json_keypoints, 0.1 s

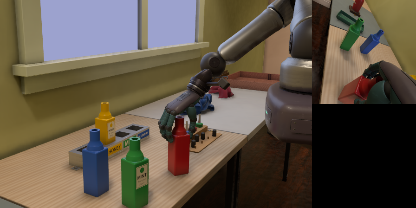R 388 -112 116, 0 0 -100, 77 64 0, 50, tips 15 15 124, 21 80 125, 4 80 125, -12 81 122, -27 80 109. Base. Camera 190 869 458, 26 -94 -24, -96 -27 1
{"arm": {"points": [387.9, -112.6, 236.4, 360.9, -134.9, 116.4, 414.6, -89.7, 116.4], "thumb": [15.0, 14.7, 124.1], "index": [21.2, 79.7, 125.1], "middle": [4.2, 80.1, 125.3], "ring": [-12.3, 81.4, 121.8], "little": [-27.4, 79.6, 109.5]}, "base": [0.0, 0.0, 0.000]}

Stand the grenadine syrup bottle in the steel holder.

{"arm": {"points": [387.7, -112.8, 231.6, 363.1, -133.2, 111.6, 412.1, -92.0, 111.7], "thumb": [15.0, 14.1, 124.1], "index": [21.2, 74.0, 125.1], "middle": [4.3, 74.4, 125.3], "ring": [-12.3, 75.6, 121.8], "little": [-27.4, 74.8, 109.5]}, "base": [0.1, 0.0, 0.000]}
